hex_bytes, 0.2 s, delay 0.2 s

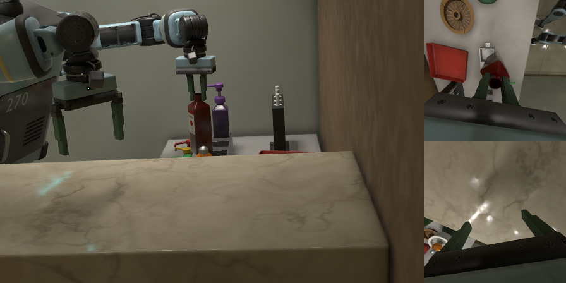R -254 346 1201, 0 100 1, -77 0 -64, 110. L -73 440 1927, -1 100 0, -96 -1 28, 25. Base. Camera 705, -2 29 96, 100 7 0

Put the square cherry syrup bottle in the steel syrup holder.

80080080080080080000064682B86D7EF7F2A49D38800800800
